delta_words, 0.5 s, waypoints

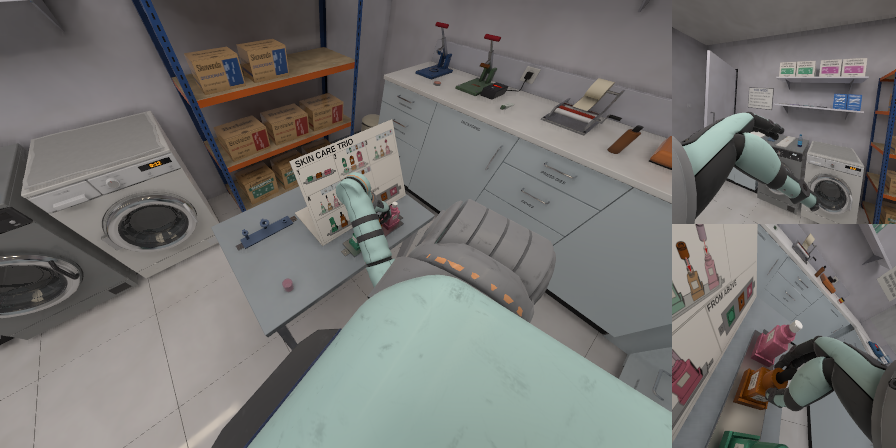R 136 577 476, 0 100 0, 96 0 28, 24, tips 12 21 104, 20 58 106, 5 58 105. L -517 187 -223, -9 46 88, 91 40 -12, 81, tips 13 10 103, 18 -89 104, 3 -89 105. Base. Head -49 51. Camera 657, 0 78 63, 100 -1 0

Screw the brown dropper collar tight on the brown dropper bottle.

R right 0 ccw 3 open 6t500497500i499502500m500502500 L right 0 B500500500 E500500
